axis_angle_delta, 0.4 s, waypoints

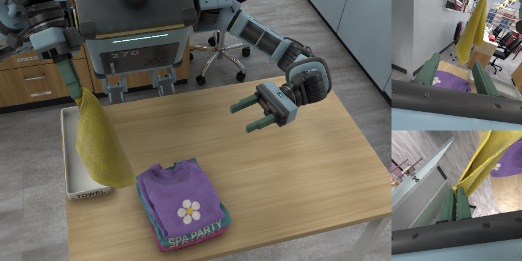R 626 -175 1256, 62 20 -76, -79 23 -57, 4. L 617 185 1084, 28 -96 -3, -96 -28 4, 58. Base. Camera 1270 -98 1828, -64 16 -75, 24 97 1

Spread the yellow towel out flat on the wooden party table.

right position: -0.1 0.1 0.0; rotation: -0.51 -0.45 0.73 0.2; gripper: 0.1
left position: 0.1 0.0 0.3; rotation: -0.34 -0.72 -0.61 4.0
base: 0.0 0.0 0.0
